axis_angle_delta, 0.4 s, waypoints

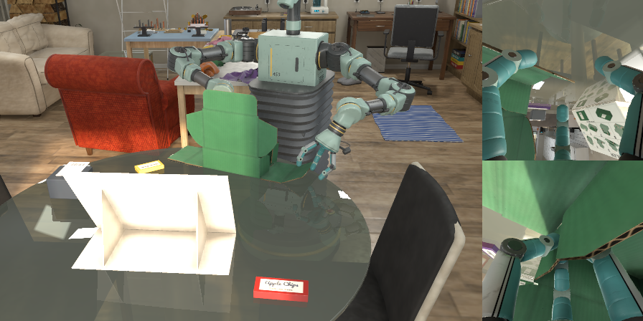R 558 -128 45, 43 -1 -90, 2 100 0, 0, tips 0 -10 145, 3 2 145, -7 2 145. L 577 281 58, 36 -42 -84, 34 89 -29, 83, tips 0 50 146, 46 -14 145, -43 -25 147. Base. Camera 2006 712 762, -82 -40 -41, -43 90 -2

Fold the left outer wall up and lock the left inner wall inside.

right position: -0.1 -0.1 -0.9; rotation: 0.31 0.95 0.01 0.7; gripper: 3.2; thumb: 0.0 2.5 -1.6; index: -3.0 -1.8 -2.9; middle: 3.0 -1.6 -2.7
left position: 0.1 -3.3 3.9; rotation: -0.99 0.04 0.13 5.0; gripper: 8.7; thumb: 0.0 0.0 0.0; index: -0.1 -1.7 0.1; middle: 0.0 -0.1 0.0
base: 0.0 0.0 0.0
